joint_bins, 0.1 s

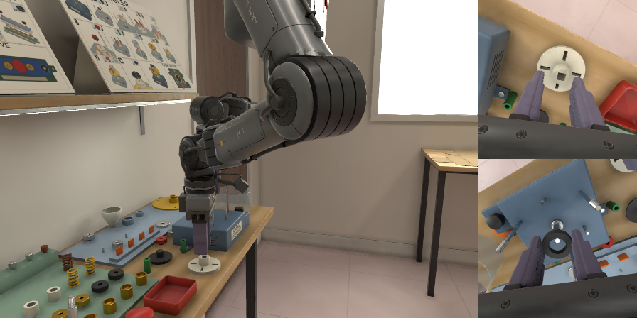R joints -6 18 -65 118 14 -100 68, 183 -2 129, 0 0 -100, 26 97 0, 37. L joints -36 26 -36 120 16 -76 43, 136 151 52, 0 0 -100, -26 97 -1, 35. Torso joints 579. Base. Camera -174 819 383, 31 -93 -19, -95 -31 -1

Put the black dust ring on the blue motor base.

125 127 131 122 128 134 124 2 127 125 132 123 125 133 127 95 128 128 128 128
